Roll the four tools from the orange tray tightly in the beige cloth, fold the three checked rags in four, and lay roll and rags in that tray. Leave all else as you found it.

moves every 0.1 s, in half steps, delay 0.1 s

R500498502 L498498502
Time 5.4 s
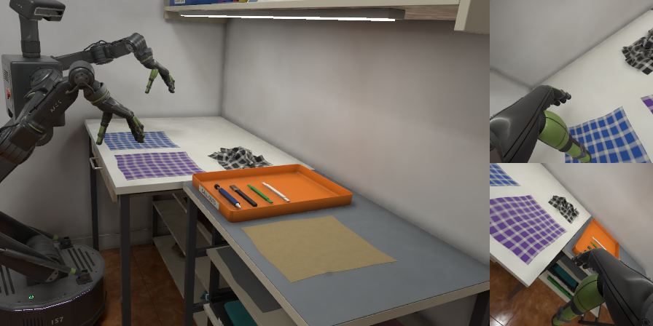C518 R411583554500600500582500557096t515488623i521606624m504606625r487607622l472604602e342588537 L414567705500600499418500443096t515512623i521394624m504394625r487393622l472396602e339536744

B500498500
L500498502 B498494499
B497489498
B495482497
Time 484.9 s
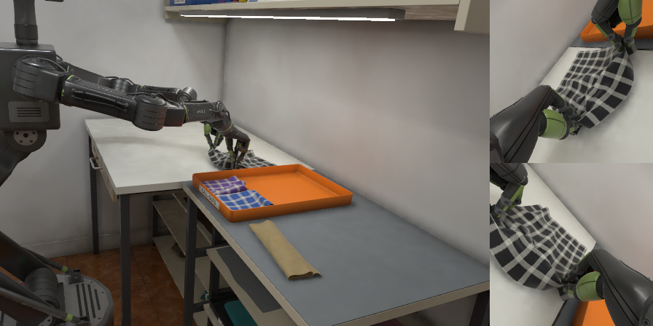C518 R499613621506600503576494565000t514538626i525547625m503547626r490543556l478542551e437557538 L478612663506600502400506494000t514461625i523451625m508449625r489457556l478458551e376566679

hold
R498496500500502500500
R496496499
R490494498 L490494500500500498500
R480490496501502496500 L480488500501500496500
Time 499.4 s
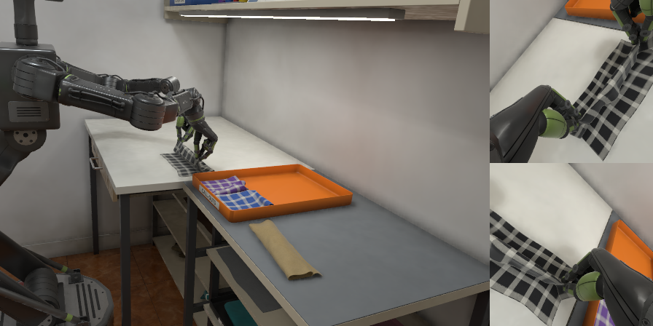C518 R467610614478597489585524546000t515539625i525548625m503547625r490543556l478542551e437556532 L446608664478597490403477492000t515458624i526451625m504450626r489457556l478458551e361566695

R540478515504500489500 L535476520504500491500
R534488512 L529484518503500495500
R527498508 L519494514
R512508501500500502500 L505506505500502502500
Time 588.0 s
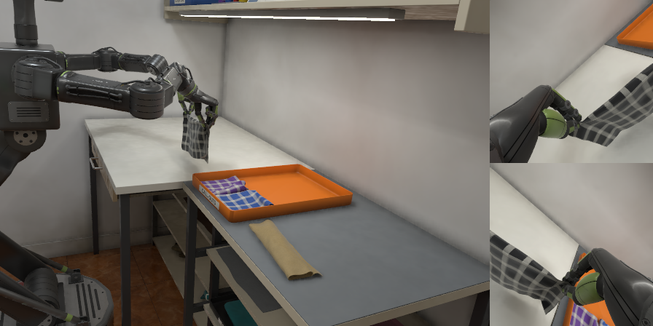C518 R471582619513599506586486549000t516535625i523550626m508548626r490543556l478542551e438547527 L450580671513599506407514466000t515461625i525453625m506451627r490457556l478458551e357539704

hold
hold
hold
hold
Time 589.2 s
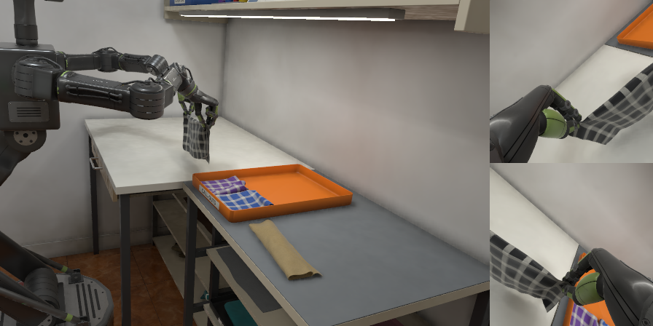C518 R472582619513599506586486549000t516535625i523550626m508548626r490543556l478542551e438547527 L450581671513599506407514466000t515461625i525453625m506451627r490457556l478458551e357539704

hold
hold
hold
hold
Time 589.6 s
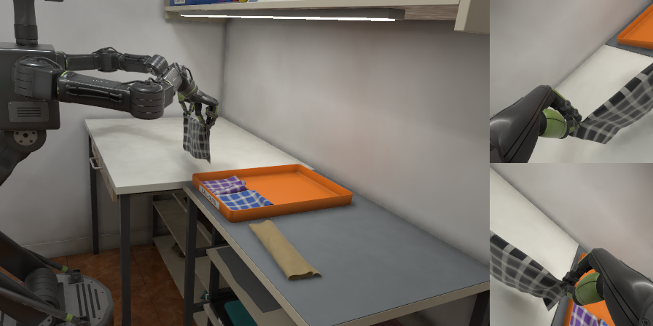C518 R472582619513599506586486549000t516535625i523550626m508548626r490543556l478542551e438547527 L450581671513599506407514466000t515461625i525453625m506451627r490457556l478458551e357539704

hold
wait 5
B498499500
B488495500
B474489500
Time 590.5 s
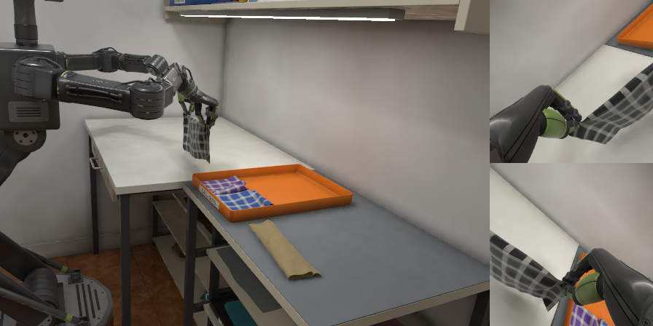C518 R471582619513599506586486549000t516535625i523550626m508548626r490543556l478542551e438547527 L450581671512599506407514466000t515461625i525453625m506451627r490457556l478458551e356539703

B460483500
B453479499
B451479499
B456481499
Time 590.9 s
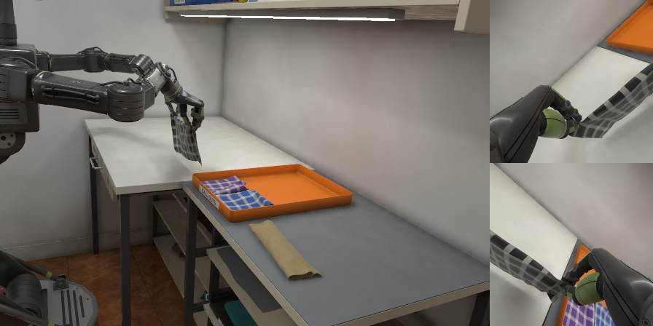C518 R456581601513599506586485549000t516535625i523550626m508548626r490543556l478542551e423547510 L434580654513599506407514467000t515461625i525453625m506451627r490457556l478458551e342539687

B467486500
B482492500
hold
hold
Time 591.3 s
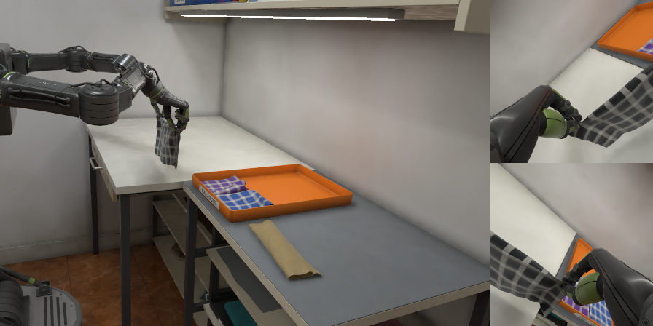C518 R449581594513599506586486549000t516535625i523550626m508548626r490543556l478542551e416547503 L428580646513599506407514466000t515461625i525453625m506451627r490457556l478458551e335540679

hold
hold
hold
hold
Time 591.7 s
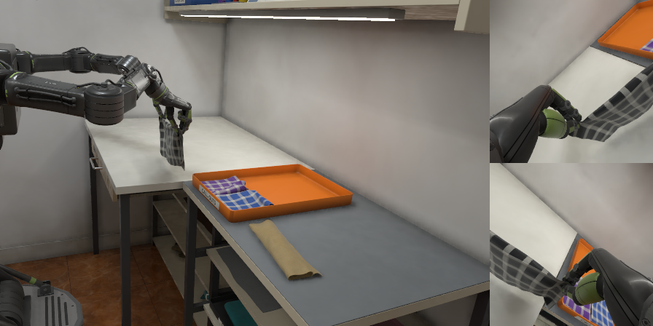C518 R450582595513599506586486549000t516535625i523550626m508548626r490543556l478542551e416547503 L429581647513599506407514466000t515461625i525453625m506451627r490457556l478458551e335539680

hold
hold
hold
hold
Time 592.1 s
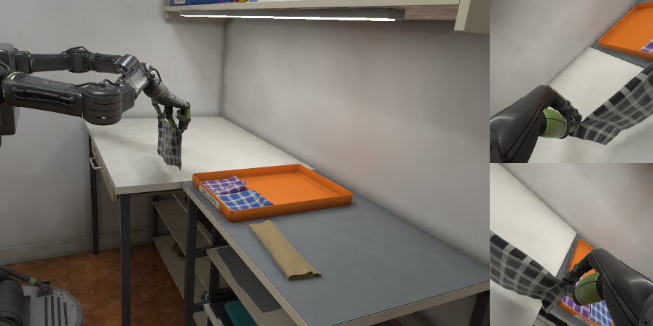C518 R450582595513599506586486549000t516535625i523550626m508548626r490543556l478542551e416547503 L429581647513599506407514466000t515461625i525453625m506451627r490457556l478458551e335539679

hold
hold
hold
hold
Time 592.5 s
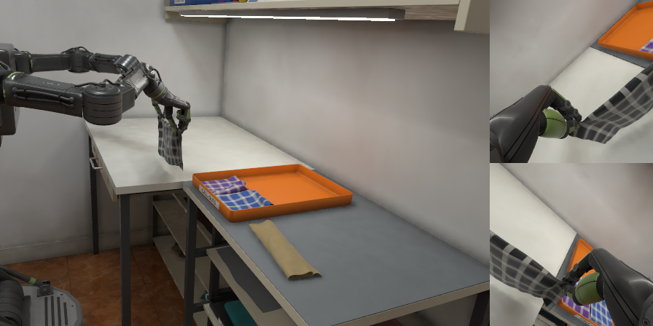C518 R450582595513599506586486549000t516535625i523550626m508548626r490543556l478542551e416547503 L428581647513599506407514466000t515461625i525453625m506451627r490457556l478458551e335539679

hold
hold
hold
hold
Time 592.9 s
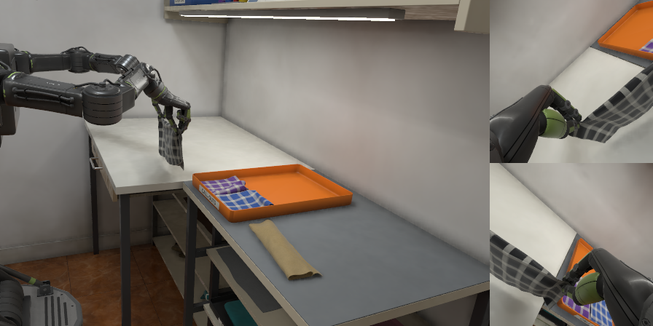C518 R450582595513599506586486549000t516535625i523550626m508548626r490543556l478542551e416547503 L429581647513599506407514466000t515461625i525453625m506451627r490457556l478458551e335539679

hold
hold
hold
hold
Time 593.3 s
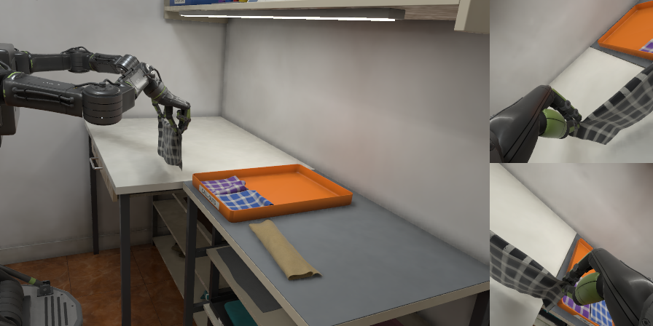C518 R450582595513599506586486549000t516535625i523550626m508548626r490543556l478542551e416547503 L428581647513599506407514466000t515461625i525453625m506451627r490457556l478458551e335539679

hold
hold
hold
hold
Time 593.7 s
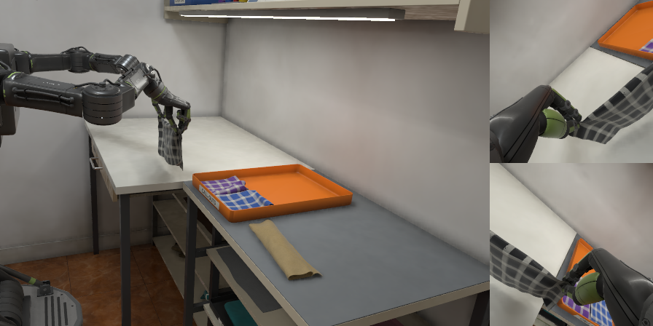C518 R450582595513599506586486549000t516535625i523550626m508548626r490543556l478542551e416547503 L428581647513599506407514466000t515461625i525453625m506451627r490457556l478458551e335539679

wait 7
R500498490 L500498490
R503500478500500498500 L502500480500500502500
R504504464503500497500 L504506464499500504500
R502508453503500495500 L502510453497498505500
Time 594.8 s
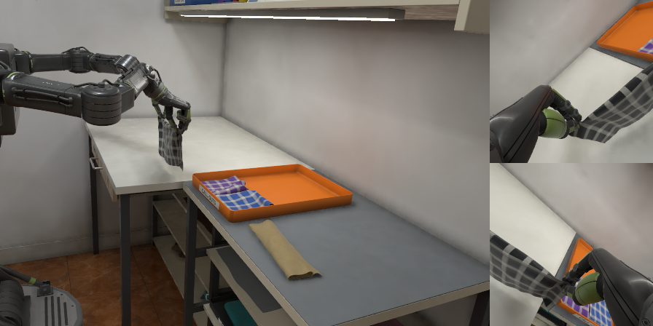C518 R451582593513599506586486549000t516535625i523550626m508548626r490543556l478542551e416547501 L429581645512599505407513467000t515461625i525453625m506451627r490457556l478458551e337540678

R493516449504500493500 L494516452497500505500
R479524455504498489500 L481522457496500507500
R462534465505498487500 L466532466496500509500
R455540474505500485500 L458538475496500509500
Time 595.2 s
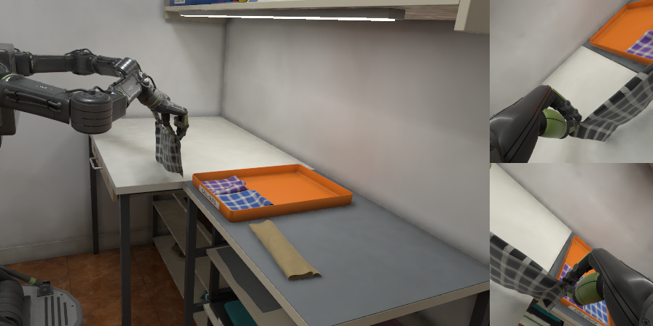C518 R450586583519598509585479548000t516535625i523550626m508548626r490543556l478542551e413550489 L428585635507600503406508466000t515461625i525453625m506451627r490457556l478458551e341541675

R453544480507500485500 L457542480496500507500e493516505
R455548480507500485500 L457546482496500507500e490518506
R455550480508500483500 L459548483496500507500e490518506
R457552482506500483500 L461550483496500507500
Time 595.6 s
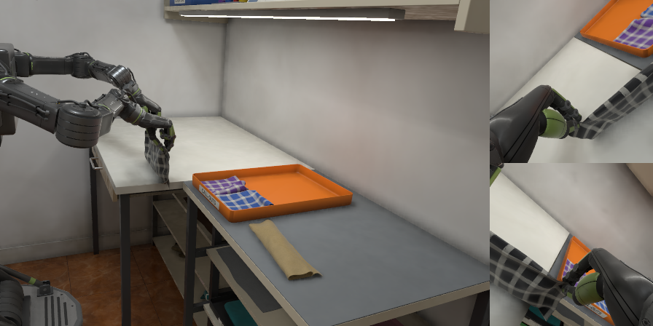C518 R440596577531594515582465546000t516535625i523550626m508548626r490543556l478542551e408559480 L418596630501600500406501466000t515461625i525453625m506451627r490457556l478458551e339546676

R458550485505500485500 L462546486496500507500
R462544486505498487500e483528486 L464542488497500505500
R472532490504498491500 L473532492499500504500
R483520494503500495500 L483520494500500502500
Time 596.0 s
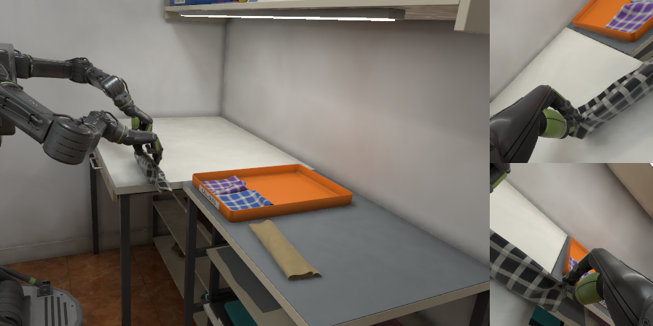C518 R433606574540590519578456545000t516535625i523550626m508548626r490543556l478542551e404565477 L411605627496600498406496466000t515461625i525453625m506451627r490457556l478458551e338550677

R493510496 L491508496
R496502499500500498500
hold
hold
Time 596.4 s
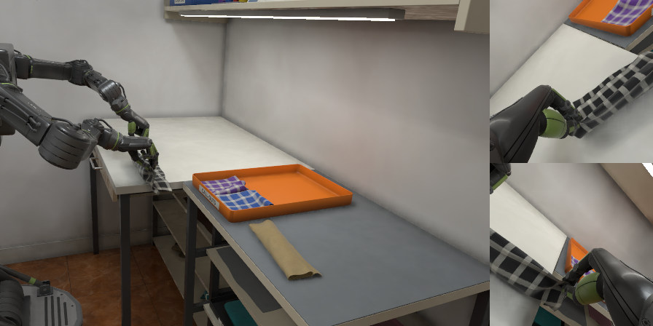C518 R431608574543588520576453544000t516535625i523550626m508548626r490543556l478542551e403567477 L409608626496600498406495466000t515461625i525453625m506451627r490457556l478458551e337551677

hold
R492502498 L492502500501500496500
R486508499500500498500 L486508499504500493500
R476516497503500495500 L475516494507500487500
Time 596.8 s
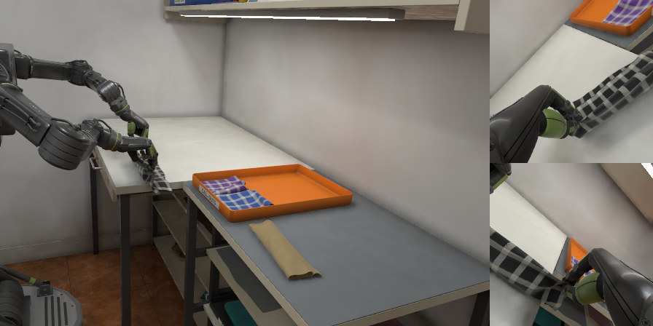C518 R430609573543588520576453544000t516535625i523550626m508548626r490543556l478542551e403567476 L408608626497600498406497466000t515461625i525453625m506451627r490457556l478458551e337552677

R468522495504500493500 L466520495508500481500
R463524500504500491500 L462524498509500479500
R461524508504498491500 L460524506509500477500
R462522516502498492500 L460522514509500477500
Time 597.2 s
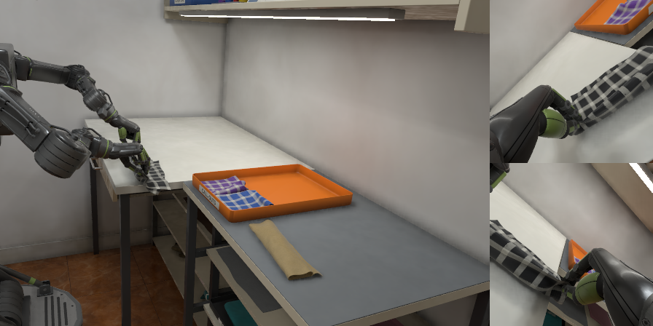C518 R424614573548585523574447543000t516535625i523550626m508548626r490543556l478542551e401572477 L402613626511599505407512466000t515461625i525453625m506451627r490457556l478458551e333556679

R464518523501500494500e499532533 L460518522509500479500e460516516
R463514529503500495500e502530539 L461514528510500482500
R464512533503500495500 L463512531508500481500
R464510533501500494500 L463510531508500483500
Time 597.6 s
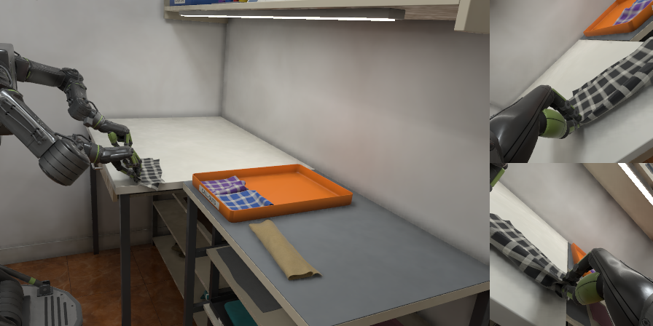C518 R415618579551582525571443542000t516535625i523550626m508548626r490543556l478542551e400581485 L394617632527595512410530467000t515461625i525453625m506451627r490457556l478458551e321561684

R466506534501500494500 L463506531507500485500
R468506534 L467504532507500485500
R471504531501500496500 L469504528505500487500
R477502522 L477502522504500491500
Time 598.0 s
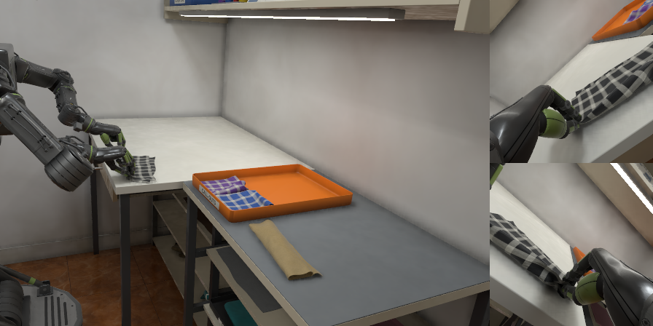C518 R409619587554580525569440541000t516535625i523550626m508548626r490543556l478542551e398588494 L387619639537591517414541469000t515461625i525453625m506451627r490457556l478458551e310563687

R485502513e500508520 L485500513503500495500
R493500505 L492500507
R498498500502500500500
hold
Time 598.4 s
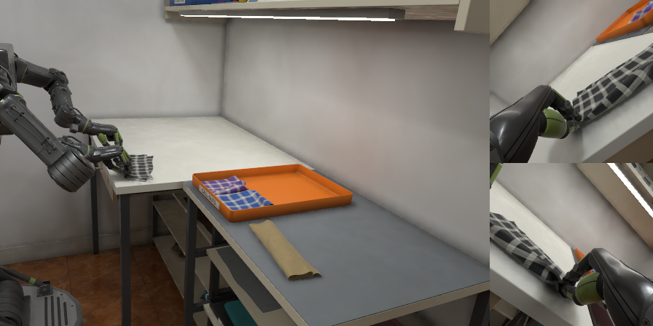C518 R407620588555580525569440541000t516535625i523550626m508548626r490543556l478542551e398589497 L385619641539590518415543470000t515461625i525453625m506451627r490457556l478458551e307563687

L498498498
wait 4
R500500498
hold
hold
hold
R497498497 Lt502479492i496506498m499509494r500500501
Lt501494497i498495501m500497498r500502503l501501503
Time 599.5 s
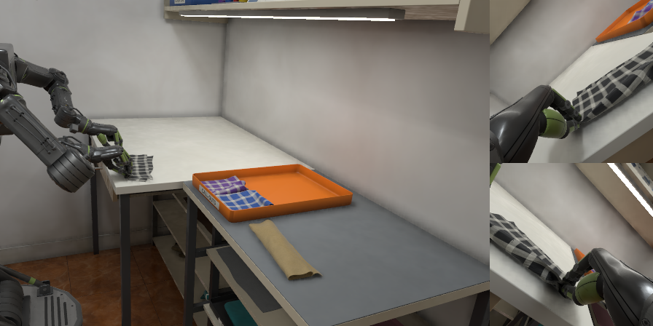C518 R407620588554580526569440540000t516535625i523550626m508548626r490543556l478542551e398589496 L385619641539590518415543470000t515461625i525453625m506451627r490457556l478458551e307563687

R495498497502502500500 L497496497t500511499i500483501m500485500r500502505l501502507
R493498496 Lt500518500i500480501m500483500r500502508l500502505
R490498498502502500500 L494496499t500519500i500480499m500483499
R488498497502504500500 Lt500510500i499488499m500489499r500500504l500500502
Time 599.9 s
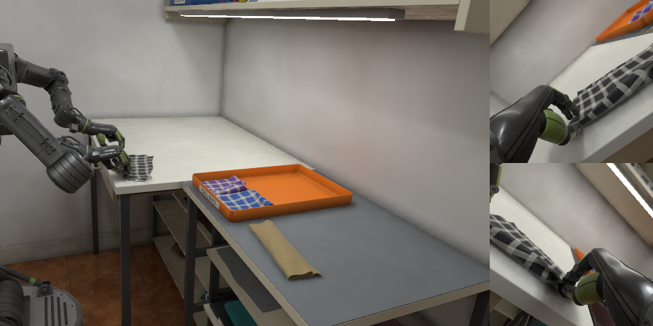C518 R406620588554580526570440539000t516535625i523550626m508548626r490543556l478542551e398590496 L385619641539590518415543470021t515472625i524436626m506436626r490460563l478460557e307563687

R489498496504504501500 L495496497i499495500r500500502
R491498496504504501500 L495496497
R491498496 L495496497l501500501
R491500496502504500500 L495496497i500501500
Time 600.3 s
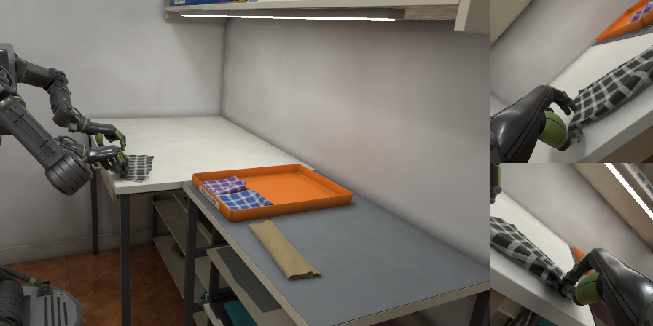C518 R404620587554580526571440536000t516535625i523550626m508548626r490543556l478542551e396592497 L384618641539590518415543470035t515478624i523428626m506428625r490460566l478460558e306563688

R491500496502504500500 L493496496e502494502
R490500498502504500500 L493494496l500501501
R490500498502502500500 L495494497
R490500498504502501500 L493494496l500500501
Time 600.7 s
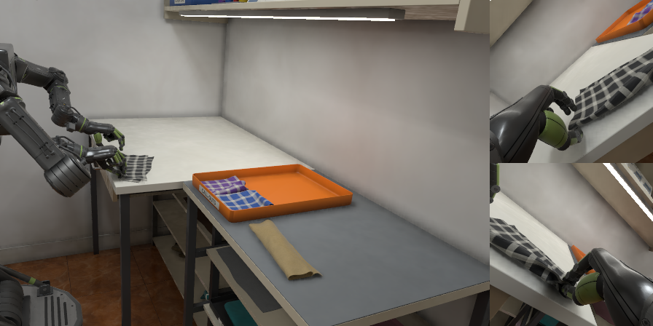C518 R402620587555580525572440533000t516535625i523550626m508548626r490543556l478542551e395593498 L383618640539590518415543470035t515478624i523429626m506428625r490460566l479461559e306562688

R493500496 L491490496
R495500497502502500500 L489486496
L487480495
L489476496
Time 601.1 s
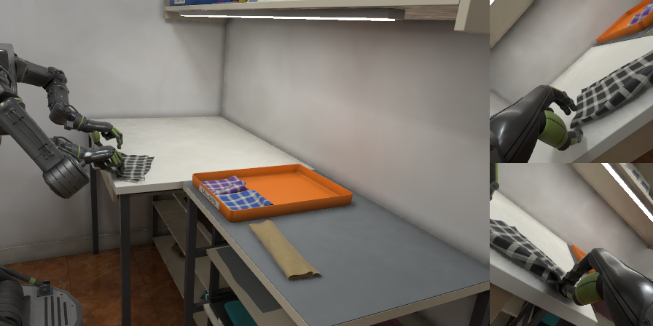C518 R401620587555580526573439531000t516535625i523550626m508548626r490543556l478542551e394595498 L380615640539590518415543470035t515478624i523429626m506428625r490460566l478461560e305561688

L498468498
L509462504500500502500
L526460512499500504500
L541466517499502506500e513466505
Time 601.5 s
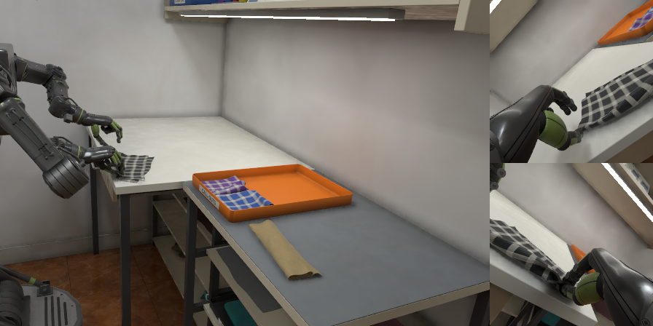C518 R401620587555580526573439531000t516535625i523550626m508548626r490543556l478542551e394595498 L381609640538591518415542470035t515478624i523429626m506428625r490460566l478461560e304559689

L558478525499504506500e518466504
L569490531499504504500e518476502
L576500537501504504500e525484497
L576510537501504504500e529488496
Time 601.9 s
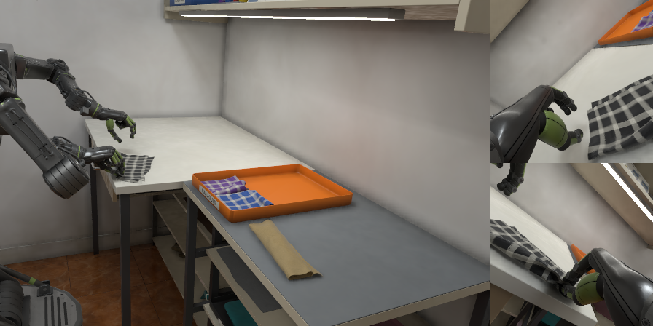C518 R401620587555580526573439531000t516535625i523550626m508548626r490543556l478542551e394595498 L394606646535592516412538471035t515478624i523429626m506428625r490460566l478461560e307553690

L569518531500504502500
L560528527
L543526520
L526518512
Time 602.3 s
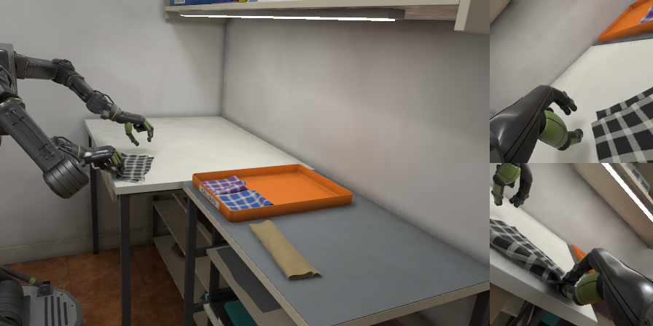C518 R401620587555580526573439531000t516535625i523550626m508548626r490543556l478542551e394595498 L409610653534593515411537473035t515478624i523429626m506428625r490460566l478461560e314552688

L509508504
hold
L498498498
hold
Rt501523492m497489494
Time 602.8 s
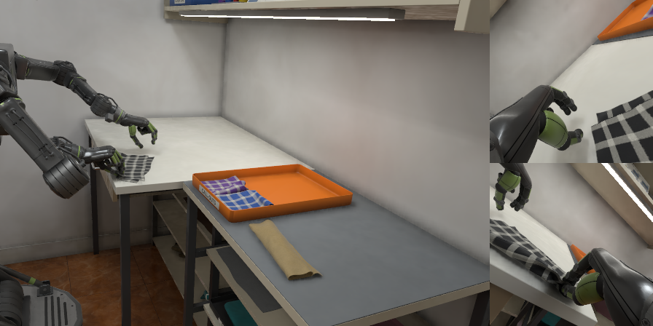C518 R401620587555580526573439531000t516535625i523550626m508548626r490543556l478542551e394595498 L411612654534593515411537473035t515478624i523429626m506428625r490460566l478461560e316554687

R498498500t500515494i500496498m498497496r500499502l500499501
R498496500t499499498i501510500m499511499r500498506l501498506
R498494498t498488500i501518501m498520500r500499506l500499506
R498492498500500500500t498485500i500519500m499520500r500498508l501499507
R498490498i499514500m499515500
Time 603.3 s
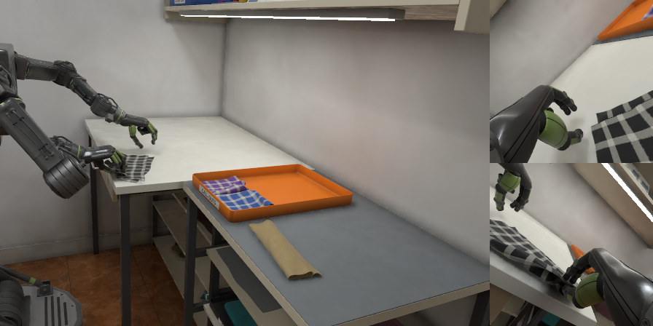C518 R401619587555580526573440531022t515528624i524565626m507565626r490541562l478540557e394595498 L411612654534593515411537473035t515478624i523429626m506428625r490460566l478461560e316554687

R497490497i500507499m500506500l501499503e507494506
R495490497m500502500
R494490499t501499500
R494490499
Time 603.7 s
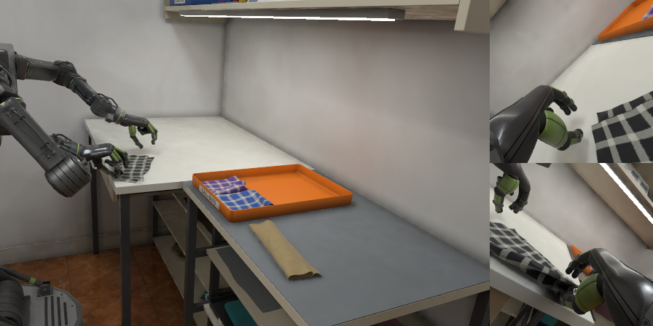C518 R400618586555580526573440531035t515521624i524572625m506572625r490540566l479539560e395594499 L411612654534593515411537473035t515478624i523429626m506428625r490460566l478461560e316554687

R495490497t500501500
R493490496
R493490496
R491488496500500502500
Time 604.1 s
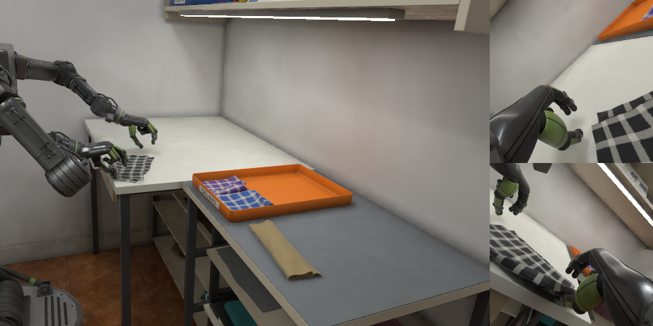C518 R399616586555580526573440531035t515522624i524572625m506572625r490540566l479539560e395594499 L411612654534593515411537473035t515478624i523429626m506428625r490460566l478461560e316554687

R489484496
R487478493499502504500
R489474494499504506500e491510502
R497470493498506510500e485514501
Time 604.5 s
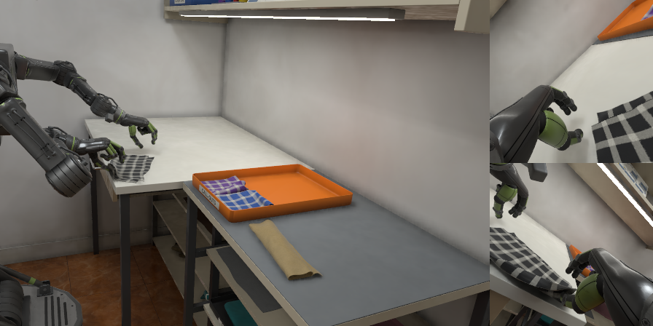C518 R397612585553581525575442531034t515522624i524572625m506572625r490540566l479539560e395594500 L411612654534593515411537473035t515478624i523429626m506428625r490460566l478461560e316554687

R510464494499508516500e487514501
R524462493497510522500e492510507
R537466492494512527500
R547480490492514529500
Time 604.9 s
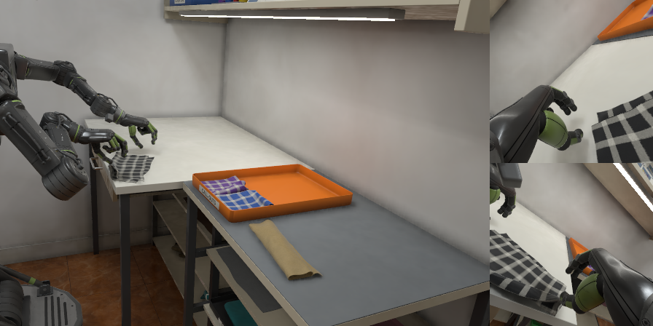C518 R400606584543588520584453528034t515522624i524572625m506572625r490540566l479539560e392597501 L411612654534593515411537473035t515478624i523429626m506428625r490460566l478461560e316554687

R554494489492514529500
R554506489492514529500
R552510489492514527500
R539508490496510520500e512486501
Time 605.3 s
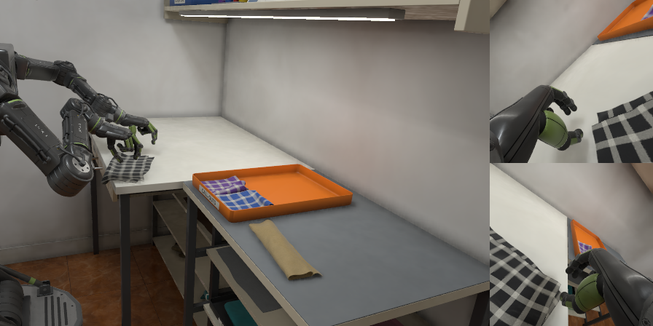C518 R411606582524597510594475521034t515522624i524572625m506572625r490540566l479539560e395595502 L411612654534593515411537473035t515478624i523429626m506428625r490460566l478461560e316554687

R524506493497506512500e513484497
R509502496499504506500e511488498
Re504494501
R498498498
